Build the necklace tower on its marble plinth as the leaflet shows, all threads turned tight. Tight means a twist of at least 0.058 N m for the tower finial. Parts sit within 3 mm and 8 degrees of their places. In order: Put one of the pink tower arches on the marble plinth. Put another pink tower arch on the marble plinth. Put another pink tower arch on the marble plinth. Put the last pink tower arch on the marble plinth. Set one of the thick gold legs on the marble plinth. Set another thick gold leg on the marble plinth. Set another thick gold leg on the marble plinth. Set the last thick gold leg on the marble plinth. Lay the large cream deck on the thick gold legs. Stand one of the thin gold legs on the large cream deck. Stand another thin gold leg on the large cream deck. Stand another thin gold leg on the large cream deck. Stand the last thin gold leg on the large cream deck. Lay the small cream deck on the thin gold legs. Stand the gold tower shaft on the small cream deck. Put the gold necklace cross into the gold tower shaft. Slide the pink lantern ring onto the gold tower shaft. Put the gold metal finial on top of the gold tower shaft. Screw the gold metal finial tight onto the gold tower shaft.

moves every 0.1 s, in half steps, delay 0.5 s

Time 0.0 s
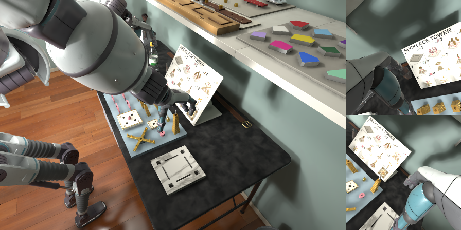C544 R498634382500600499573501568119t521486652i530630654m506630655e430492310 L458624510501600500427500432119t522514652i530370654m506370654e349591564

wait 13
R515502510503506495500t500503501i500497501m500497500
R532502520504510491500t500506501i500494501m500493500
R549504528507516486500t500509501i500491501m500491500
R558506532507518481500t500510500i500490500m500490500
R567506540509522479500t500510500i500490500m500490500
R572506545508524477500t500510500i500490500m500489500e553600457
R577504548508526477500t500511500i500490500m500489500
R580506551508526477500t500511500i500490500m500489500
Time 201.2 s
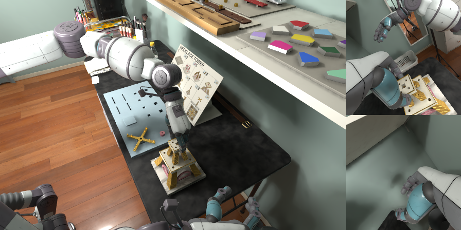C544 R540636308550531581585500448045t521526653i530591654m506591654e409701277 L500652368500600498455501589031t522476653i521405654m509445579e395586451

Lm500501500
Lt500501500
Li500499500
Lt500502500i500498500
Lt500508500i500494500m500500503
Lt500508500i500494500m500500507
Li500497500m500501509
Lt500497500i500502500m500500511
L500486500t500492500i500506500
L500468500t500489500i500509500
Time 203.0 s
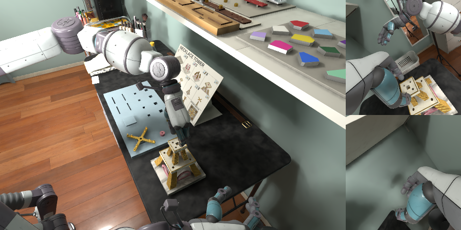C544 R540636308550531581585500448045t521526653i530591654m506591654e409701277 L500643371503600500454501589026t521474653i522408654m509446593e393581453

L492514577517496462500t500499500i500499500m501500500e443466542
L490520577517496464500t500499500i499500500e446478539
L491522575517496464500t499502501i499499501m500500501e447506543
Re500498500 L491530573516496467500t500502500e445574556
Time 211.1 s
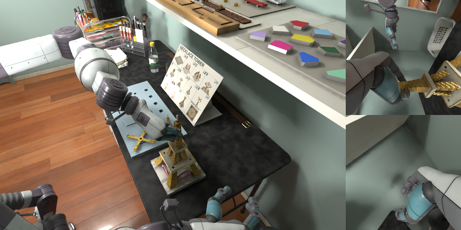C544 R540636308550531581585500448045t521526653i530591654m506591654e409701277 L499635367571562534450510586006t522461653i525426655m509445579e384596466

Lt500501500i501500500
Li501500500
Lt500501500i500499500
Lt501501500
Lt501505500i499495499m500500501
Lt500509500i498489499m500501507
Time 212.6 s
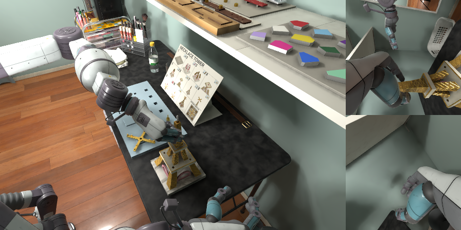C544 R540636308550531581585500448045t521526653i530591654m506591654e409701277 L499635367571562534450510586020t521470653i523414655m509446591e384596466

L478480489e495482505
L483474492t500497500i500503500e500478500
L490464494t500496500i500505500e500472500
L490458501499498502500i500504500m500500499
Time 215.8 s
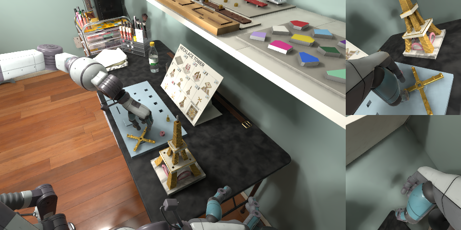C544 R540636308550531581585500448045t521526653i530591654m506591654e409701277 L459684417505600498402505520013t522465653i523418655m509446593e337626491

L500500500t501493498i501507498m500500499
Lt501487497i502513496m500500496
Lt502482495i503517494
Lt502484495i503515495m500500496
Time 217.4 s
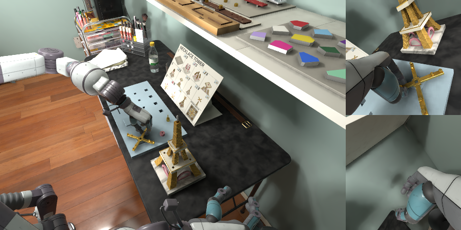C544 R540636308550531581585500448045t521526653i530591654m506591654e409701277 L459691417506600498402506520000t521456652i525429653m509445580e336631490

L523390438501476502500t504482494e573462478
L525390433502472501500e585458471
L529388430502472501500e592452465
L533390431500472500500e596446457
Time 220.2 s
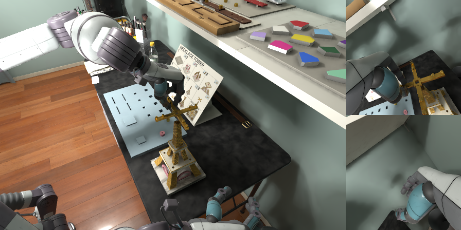C544 R540636308550531581585500448045t521526653i530591654m506591654e409701277 L496610377510599499420507441000t523456652i526430654m509444578e395576450

L500514500
L500512500t505482494i501518493
L500512500
L500512500
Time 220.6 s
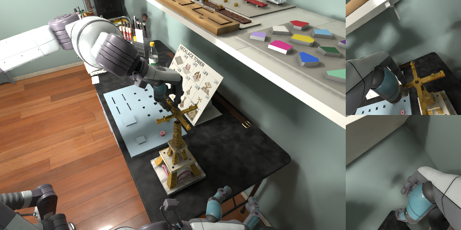C544 R540636308550531581585500448045t521526653i530591654m506591654e409701277 L496612377512599499421509439000t523456652i526430654m509444578e395578451

L500512500
L500512500
L500512500
L500512500
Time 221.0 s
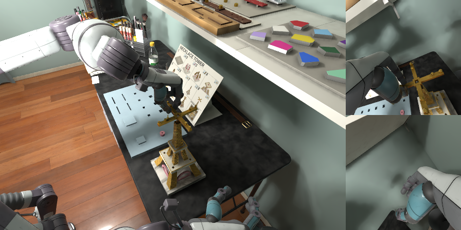C544 R540636308550531581585500448045t521526653i530591654m506591654e409701277 L496615377512599499421509439000t524456652i524429654m509444578e395579451

L500510500
L500512500e500500500
L500512500
hold
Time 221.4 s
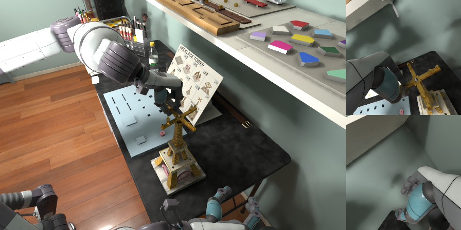C544 R540636308550531581585500448045t521526653i530591654m506591654e409701277 L496618377512599499421509439000t524456652i524430654m509444578e395581451

Lt502481493
hold
hold
Lt501491497i501509497
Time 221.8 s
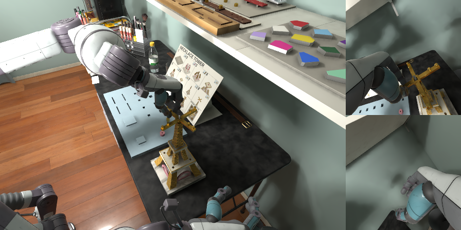C544 R540636308550531581585500448045t521526653i530591654m506591654e409701277 L496620377512599499421509439000t524456652i524430654m509444578e395581451

Lt501500500i500501500
Lt501501500i500499500
hold
Lt501500500i500499500
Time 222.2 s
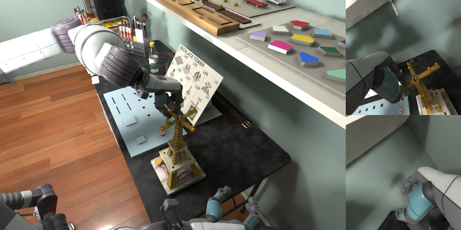C544 R540636308550531581585500448045t521526653i530591654m506591654e409701277 L496620377512599499421509439000t524456652i524429654m509444578e395582451

Lt500501500
Lt500503500i499497500
hold
Lm500500501
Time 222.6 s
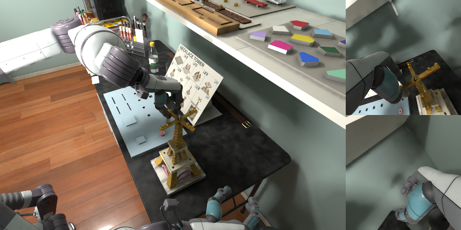C544 R540636308550531581585500448045t521526653i530591654m506591654e409701277 L496620377512599499421509439001t524458652i524428654m509444578e395582451

Lt499502500i500497500m500500502
L500490500t498499501i500501501m500501514
L500472500t498498501
L497456505500502500500t498506501i499494501
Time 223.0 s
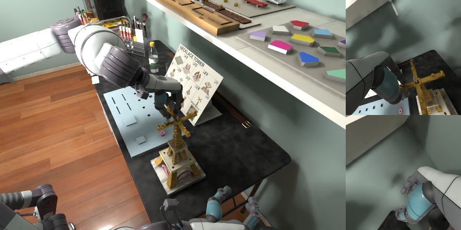C544 R540636308550531581585500448045t521526653i530591654m506591654e409701277 L496620377512599499421509439005t524460652i524425654m509444578e395582451

L495448514500510500500t499510500i498489500
L488466532501522502500t500512500i499488500e469488539
L481502553501536504500t500507500e448508568
L476542573501548504500t500492500i501507500e432538587
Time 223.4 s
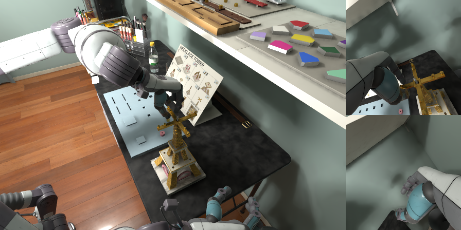C544 R540636308550531581585500448045t521526653i530591654m506591654e409701277 L496618377512599499421509439005t522460653i524424655m509446590e395581451

L472572586502558506500t500492500i501507500e415562600
L471584593502562506500t500503500i499497500e408568595
L469590593503564505500
L470594587503562503500
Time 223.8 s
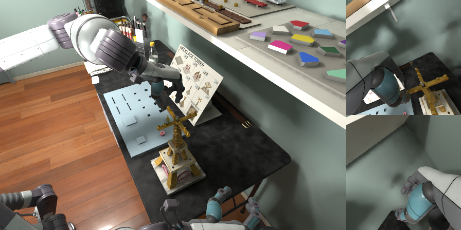C544 R540636308550531581585500448045t521526653i530591654m506591654e409701277 L494612383511599498413508451022t521472653i523412655m509445592e389578458

L473604578503554503500
L480616563501544502500e442572537
L485624545501532502500e453566525
L487628530500522500500e468566513
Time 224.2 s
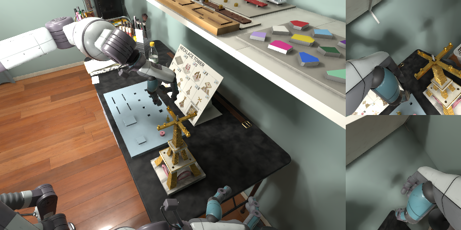C544 R540636309549531581585500448045t521526653i530591654m506591654e409701277 L489625398507600497401506484018t521468654i523415655m509445592e377587472

L493628519500514500500e476566504
L495628514500508500500e486568495
L498622507500504500500e490562492
L497604505500502500500
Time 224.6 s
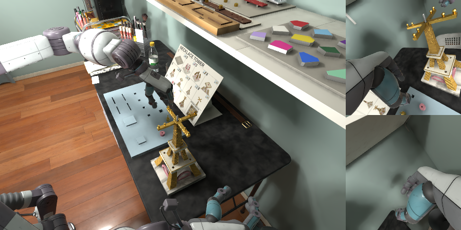C544 R540636308549531581585500448045t521526653i530591654m506591654e409701277 L484649413504600498402504521024t521473653i522411655m509445592e360604484

L499576502502502499500
L500544500
hold
hold
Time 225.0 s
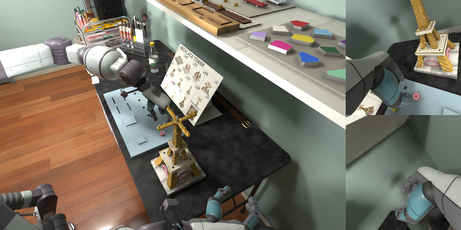C544 R540636308550531581585500448045t521526653i530591654m506591654e409701277 L483674416504600498404504529024t521473653i522411655m509445592e357617484

hold
L498500501
L498502501
L500514500
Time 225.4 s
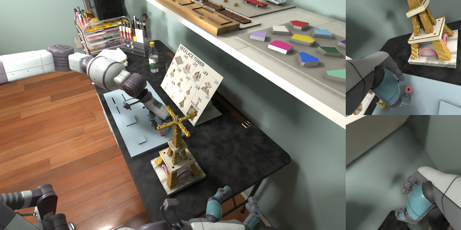C544 R540636308550531581585500448045t521526653i530591654m506591654e409701277 L483685417504600499405504529024t521473654i522411655m509445592e356623483

L500524500t500497500i500503500
L499532498
L500530500
L500520500
L498508501
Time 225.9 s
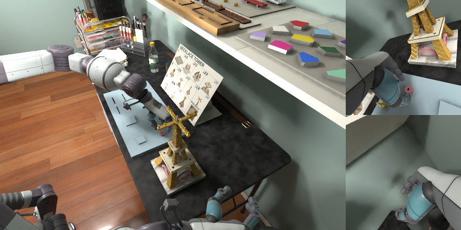C544 R540636308550531581585500448045t521526653i530591654m506591654e409701277 L482685417504600499404504529024t521473653i522411655m509445592e356624483

hold
Lt500496500i501506500
Lt500495500i501508500
Lt500495500i501508500
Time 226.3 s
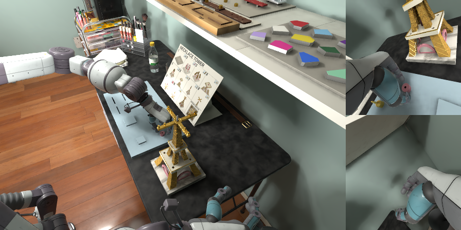C544 R540636308550531581585500448045t521526653i530591654m506591654e409701277 L482690417504600499404504529021t521470654i522414655m509445592e356626482

Lt500495500i501508500
Lt500495500i501508500
Lt501496499i501505499
Lt501491497i502509496m500500497
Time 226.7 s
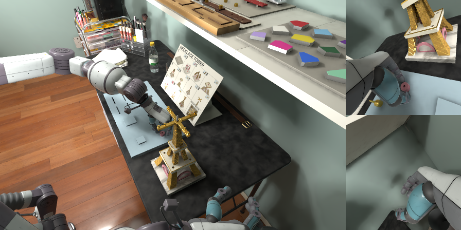C544 R540636308550531581585500448045t521526653i530591654m506591654e409701277 L482691417504600499404504529017t521469654i523417656m509445592e356627482

Lt501485496i502514495m500501496
Lt501484496i502514495m500500496
Lt501489497i501509497m500500496
Lt501493498i501506498m500500496
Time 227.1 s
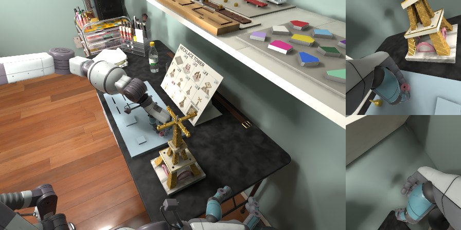C544 R540636308550531581585500448045t521526653i530591654m506591654e409701277 L482691417504600499404504529011t521466654i523424656m509445592e356627482

Lm500500496
Lm500500496
L500498500m500500496
L500480500e503484503
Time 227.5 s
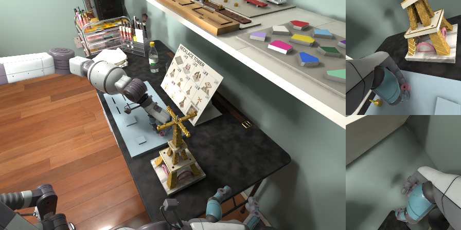C544 R540636308550531581585500448045t521526653i530591654m506591654e409701277 L482691417504600499404504529010t521465653i524425655m509446588e356627482

L502456499t501493499m500499497e504472507
L502418499e505456511
L501394498e509446510
L505370497498500501500t501492498i501507498e511432509
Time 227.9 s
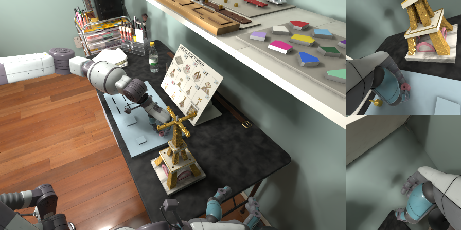C544 R540636308550531581585500448045t521526653i530591654m506591654e409701277 L482691417504600499404504529010t521465653i524424655m509445584e356627482

L506366492t501493499e514428507
L510362491t501492498e521428501
L515364486t501493499e526428495
L521366480t501492498e534428487
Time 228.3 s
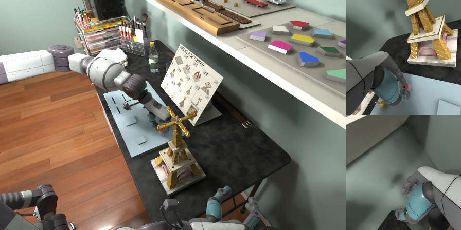C544 R540636308550531581585500448045t521526653i530591654m506591654e409701277 L482683416504600499404504529011t521465653i524424655m509445580e356622483

L530372471t501493499e542430478
L544384457e557434464
L558400439
L563414419
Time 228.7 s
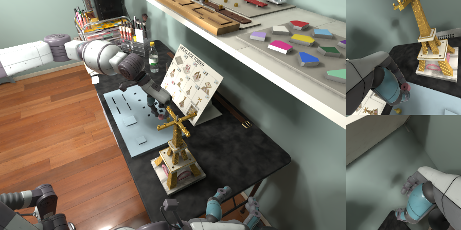C544 R540636308550531581585500448045t521526653i530591654m506591654e409701277 L484653415504600498404504529011t521465653i524424655m509444579e360605485

L559426403
L541430392t501492498e570444429
L526432387
L509440388
